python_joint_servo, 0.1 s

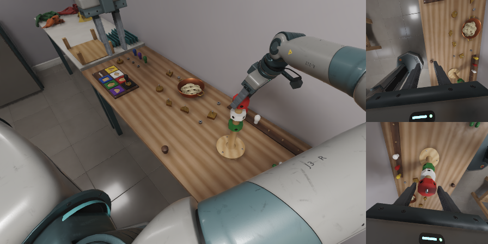R joints 110 42 -116 91 -63 58 -32, 685 -202 312, 11 35 -93, -95 31 0, 72. L joints 128 42 -104 108 121 -93 136, 521 211 498, 0 0 -100, 95 -31 0, 44. Torso joints 760. Base. Camera 113 -325 803, 56 38 -74, 52 -85 -5
right.servo_j([1.927, 0.729, -2.032, 1.597, -1.104, 1.020, -0.560])
right.gripper.move(0.072)
left.servo_j([2.241, 0.724, -1.809, 1.882, 2.106, -1.629, 2.373])
left.gripper.move(0.044)
torso.move(0.760)
base.move(0.000, 0.000, 0.000)

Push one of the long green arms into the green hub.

right.servo_j([1.935, 0.750, -2.031, 1.604, -1.102, 1.032, -0.570])
